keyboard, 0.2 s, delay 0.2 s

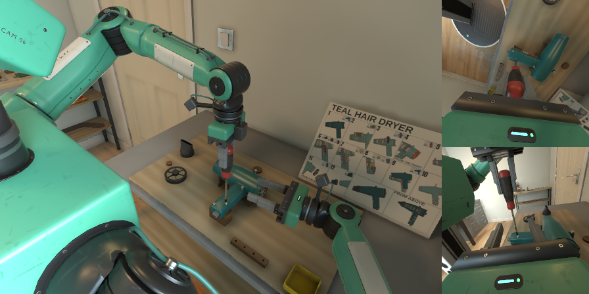R 104 475 472, -87 0 49, 49 1 87, 56. L 21 402 508, 0 100 -1, 46 1 89, 29. Base. Camera 651, 1 58 81, 100 -2 0

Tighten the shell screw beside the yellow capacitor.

L> d1 s1 q25 x29
